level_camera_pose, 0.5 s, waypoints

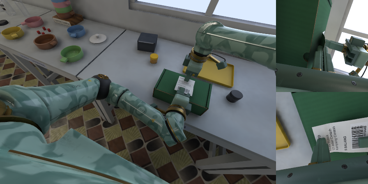R 234 412 367, 0 100 0, -44 0 -90, 0. L 188 406 292, 41 22 89, 9 -98 19, 0. Base. Camera 500, 0 82 57, 100 0 0
R558603342500600500456500410000 L547601323541522589509402519000 B500500500

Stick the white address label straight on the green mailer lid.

R559604342 L546600322544522587510402519012
